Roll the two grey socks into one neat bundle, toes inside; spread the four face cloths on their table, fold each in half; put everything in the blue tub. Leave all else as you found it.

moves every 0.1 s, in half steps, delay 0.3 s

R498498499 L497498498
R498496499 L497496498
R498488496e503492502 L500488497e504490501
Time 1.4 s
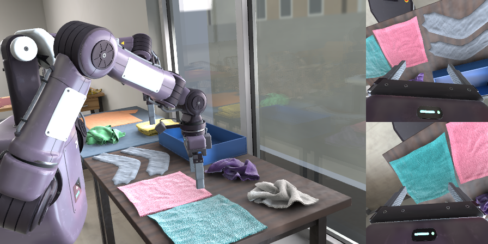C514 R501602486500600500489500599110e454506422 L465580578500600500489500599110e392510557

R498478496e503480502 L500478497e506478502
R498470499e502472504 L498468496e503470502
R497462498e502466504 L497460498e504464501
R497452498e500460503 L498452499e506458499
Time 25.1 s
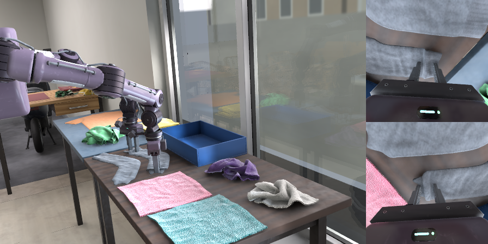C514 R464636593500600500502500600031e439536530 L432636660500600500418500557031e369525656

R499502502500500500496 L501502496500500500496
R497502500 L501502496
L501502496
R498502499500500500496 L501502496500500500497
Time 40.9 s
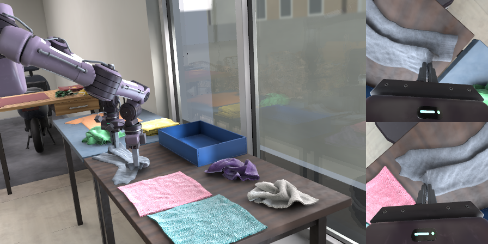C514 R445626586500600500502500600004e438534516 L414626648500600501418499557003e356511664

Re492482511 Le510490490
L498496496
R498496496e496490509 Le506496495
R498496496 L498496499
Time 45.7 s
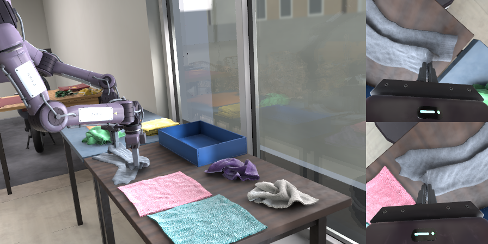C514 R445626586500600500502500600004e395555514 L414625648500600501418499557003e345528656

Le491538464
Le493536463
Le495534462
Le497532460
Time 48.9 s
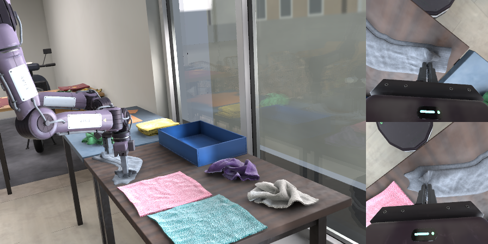C514 R434631581500600500502500600004e389558506 L405631644500600500418500557003e328556620

hold
hold
hold
hold
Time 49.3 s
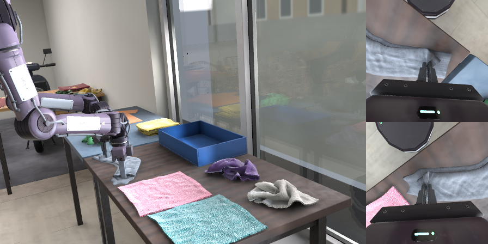C514 R432635580500600500502500600004e389558505 L403635643500600500418500557003e326556621

hold
R500500500 L500500497
hold
hold
R498498499
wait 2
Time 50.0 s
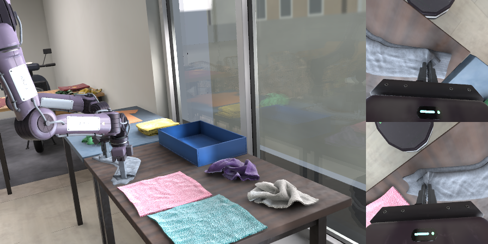C514 R432635580501600500502500600004e389558505 L403635643500600500418500557003e326556621

hold
R500500497500500500508 L498500499500500500509
R499500494 L494500501
R498498489500500500520 L492498504500500500521
R498498486 L489498505
R499500484500500500531 L488500506500500500532
R501500486 L489500505
R499500487500500500514 L490500503500500500517
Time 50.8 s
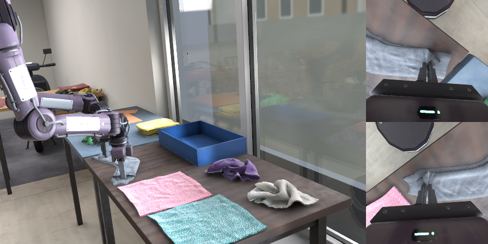C514 R432635579501600500502500600012e389558504 L402635644500600500418500557009e325556621

R499500487 L490500503
R498500489 L492500504
R499498492 L493498503
hold
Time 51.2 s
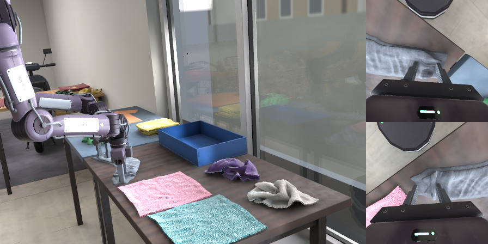C514 R432635576501600500501500600048e388559502 L400635645500600500418500557047e324556621

hold
hold
R498500499 Le501502491
Le501508471
Le501512458
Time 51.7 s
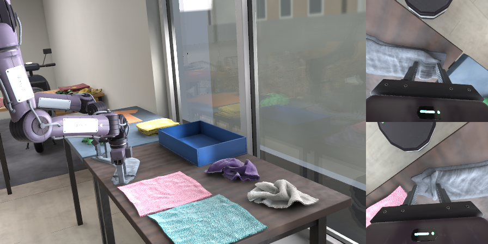C514 R432635575501600500501500600048e387559501 L399635646500600500418500557047e323556622

Le502510457
Le501508461
Le500506466
Le501506468
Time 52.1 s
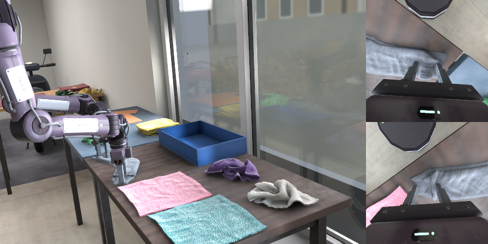C514 R432635575501600500502500600048e387559501 L399635646500600499418500557047e323558616

Le503504472
Le503502475
R500488497 L498488499
R500476497 L498474499
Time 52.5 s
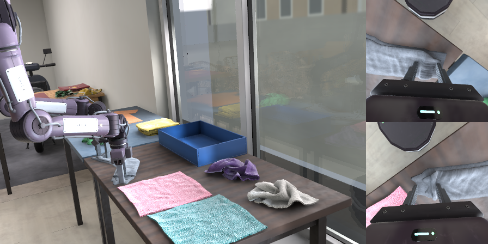C514 R432635575501600500502500600048e387559501 L399635646500600499418501557047e323559607

R498472499 L500466500
R497472500 L498464499
R498474499 L498462499
R500476497 L500460497
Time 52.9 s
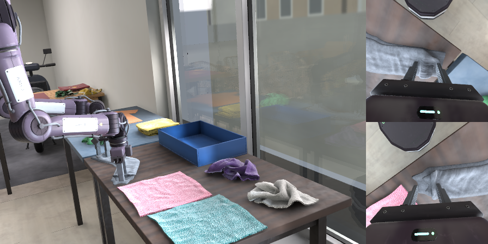C514 R432633575501600500502500600048e386559501 L399632646500600500418500557047e323559602

R500480497 L500458497
R500480497 L498458499
R498480499 L498456499
R498482499 L498454499
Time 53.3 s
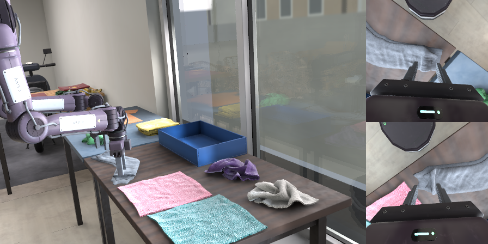C514 R432628575501600500502500600048e384559502 L399625646500600500418500557047e323560599

R498486499 L500452497
R498488499 L498450499
R498492499 L498466499
R500496497
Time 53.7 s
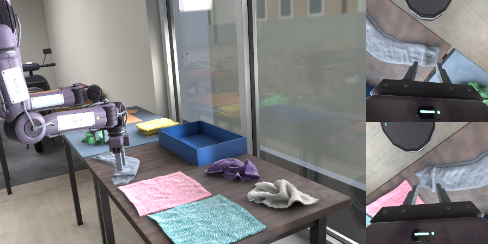C514 R432623575501600500501500600048e382559502 L399615646500600500418500557047e325560596

L498498499
hold
R498498499
R506488492505508496500 L500498497500502500500
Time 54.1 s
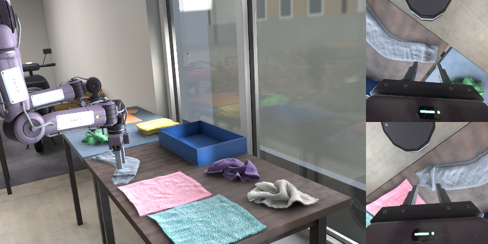C514 R432621575501600500501500600048e382559503 L399608646500600500418500557047e327559594

R513474485509518491500 L500498497500506500500
R520468480510522490500 L501498496501508498500
R520470480511524488500 L501498496501508498500
R520470480511524488500 L499498494500508500500
R519472481513522489500 L501500496500508500500
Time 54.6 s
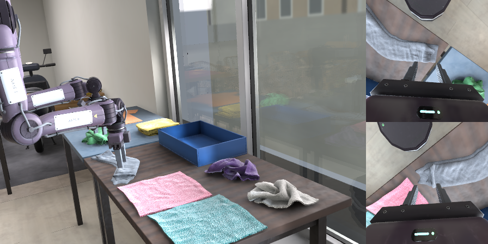C514 R434619573504600503508497600048e380559500 L399608646500600500419500559047e327559594

R520474480513522489500 L502500494500508500500
R518476479510524490500 L501498491500508500500
R518478479510524490500 L501498491500508500500
R520480480511522488500 L501500491500508500500
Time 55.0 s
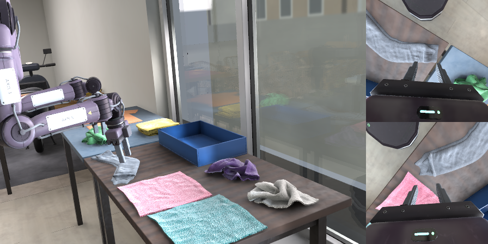C514 R439612569513599510525487596048e378559492 L399608645501600500423500564047e327559594

R518482479511522488500 L503500492500508500500
R518484479510522490500 L504498491500508500500
R520484480514522491500 L504498488500510500500
R519486477519522491497e491490464 L505500484500514500500
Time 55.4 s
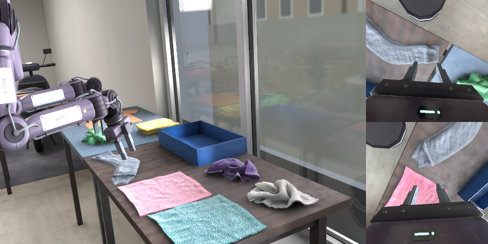C514 R443607565524596515540476588048e378558484 L400608644500600500427500568047e327559593

R519488474520522492500e484490468 L506500477500516500500
R520488475522522494500e477492474 L511500471500516500500
R520490475522522494500e475492477 L514500463501516498500
R520490475520522492500 L518502459501516498503
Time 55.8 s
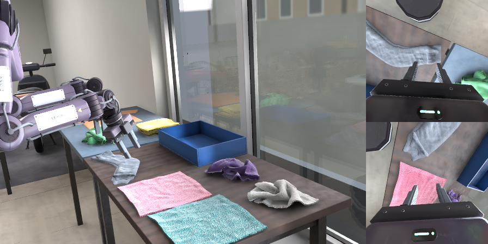C514 R448604560533592520553464577048e377556475 L401608641500600500433500574047e327559593

R520490475520520492500 L519502454500516500500
R520490475522520494500 L521504451500516500500
R516492477522522494497 L523504445500516500500
R515494479520522492500 L524504443500516500500
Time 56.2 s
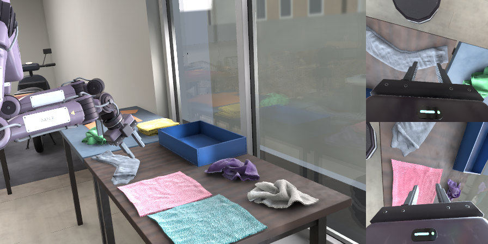C514 R453602555542586529562450560045e372554469 L405608634501600500443500582047e326560593

R514496481520522492500 L526504440500516500500
R512496484520522492500 L527504438500516500500
R508498486524518495500e474492496 L526506437500516500500
R507498487528516496500e475492497 L525506439498516499500
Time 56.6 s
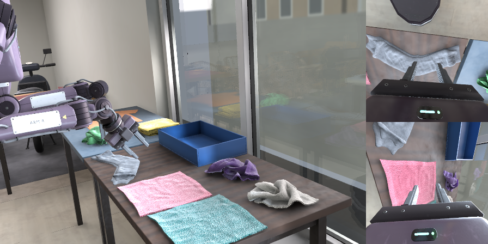C514 R456601550550580534567440543045e365552467 L410609623500600501452500588050e326560594

R507498487530514497500e474494501 L525506439498516499500
R507498487528514498500 L526506440500516500500
R505500489528514498500 L525506442500516500500
R505500489528512498497 L523506445500516500500
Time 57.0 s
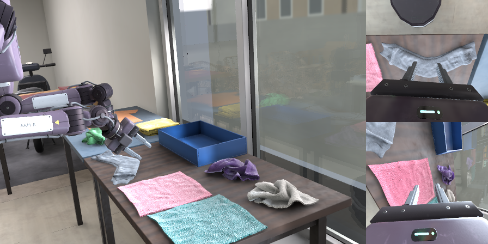C514 R460600547559569541570430517042e359550466 L417611608500600501465499594050e329559595

R504498491528512498500 L522508449501516498500
R504498491528514498500 L520508452501516498500
R503498492528514498500 L516508457498516499500
R502498494528514498500 L516508465498516499503
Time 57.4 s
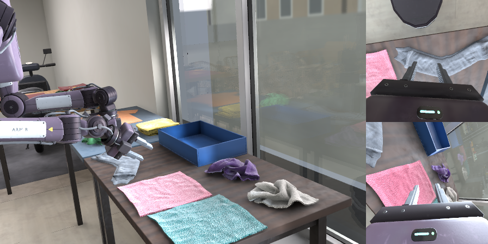C514 R462600544565559548569428494042e353549467 L422612595500600501477499597050e334559596

R502498494528514498500 L511510471500516500500
R501500496528514498500 L509508477500514500500
R500500497530510500500 L506510482500510500500
R500498497532506501497 L505512486500506500500
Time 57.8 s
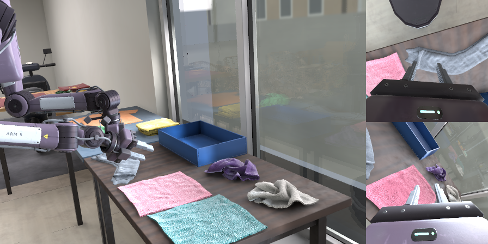C514 R463600542571547553567432471039e349549470 L427615585500600501489499599050e339558597

R498498499530504502497 L504516488
R498500499532504504500 L504518488501502498500
R498500499532502504500 L504520488
R498500499532502504500 L503522490500502500500
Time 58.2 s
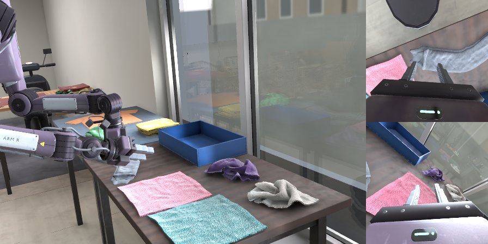C514 R464600541575534557564441451039e346549473 L429617581500600502498498600053e343557597

R500500500532504504500e510506507 L503524492500502500500
R500500500532504504500 L502526494
R498500499532502504500e508510523 L501528496501502498500
R497500500532502504500e506512536 L499530494
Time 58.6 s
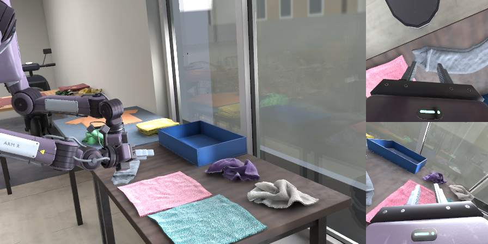C514 R464601540576522562564457437036e347550475 L430622578500600503499497600053e345557599

R497502500532504504500e505514541 L500530497500502500500
R497502500530504502500e508514540 L498528499500502500500
R497500500522502501500 L498518499
hold
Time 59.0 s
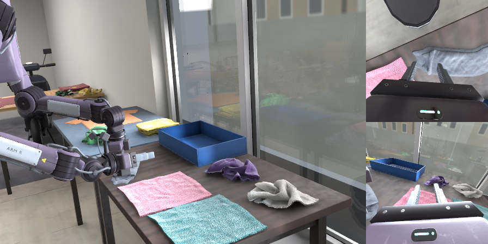C514 R464601540577508564564477427036e348552480 L431629577501600503500497600053e348556600

hold
hold
hold
hold
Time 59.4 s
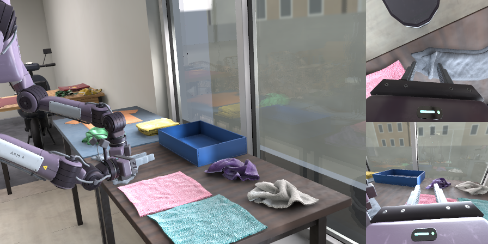C514 R464601540578499563562490423036e349554485 L432633576500600504501496600053e349555601

hold
R498498503 L498500503
hold
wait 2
L499500502
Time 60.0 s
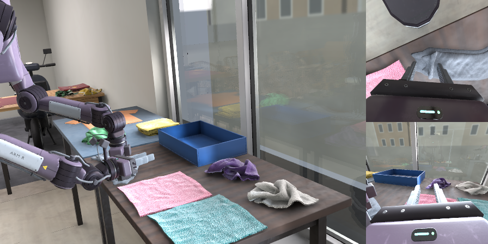C514 R464601540578499563563489423036e349554485 L431633576501600503501497600053e349555601

L498504503
L498506503
L498506503
L497506500
L497508500
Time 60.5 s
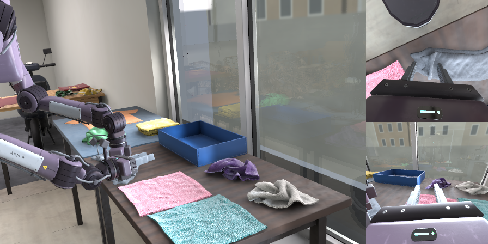C514 R464601540578499563563489423036e349554485 L431634577501600503501497600053e349555601

hold
hold
L498500503500502500493
L497500508503502500485
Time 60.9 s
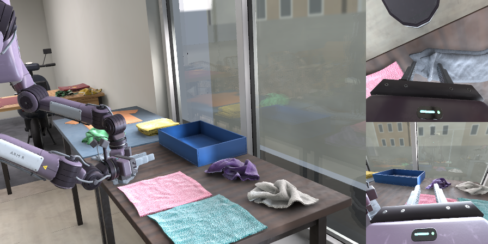C514 R464601540578499563563489423036e349554485 L432636577501600504501496600053e350555601

L497500510503500500500
L499500509502500501478
L499500509
L497500508501500498487
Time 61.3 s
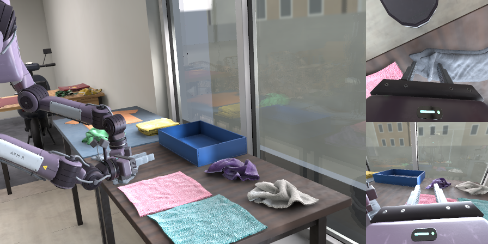C514 R464601540578499563563489423036e349554485 L431636578501600505502495600053e350555602

L497500508
L497500508503500500493
L499500509
L499500509502500501492
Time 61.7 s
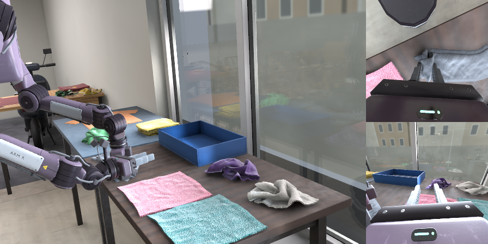C514 R464601540578499563563489423036e349554485 L432636580501600506502494600025e350555603

L497500510503500500500
L497500508
hold
hold
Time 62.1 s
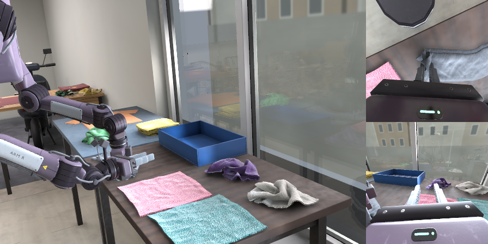C514 R464601540578499563563489423036e349554485 L432636581500600507502493600010e350555603

hold
L498500503500500500495
L498500503500500500495
L497500500500500500495
L497500500
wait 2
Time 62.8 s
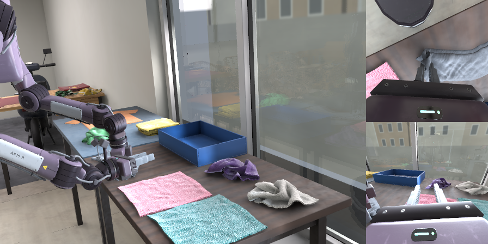C514 R464601540578499563563489423036e349554485 L432635582501600508502492600010e350555604

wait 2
L497500500500498500490
hold
L497502500500500500500
hold
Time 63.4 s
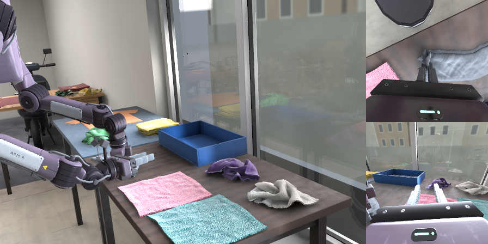C514 R464601540578499563563489423036e349554485 L432635582501600508502492600005e350555604

L497500500
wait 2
L500490503498498499500
L502480504496496499500
L502474504496494499500
L502472504496494499500
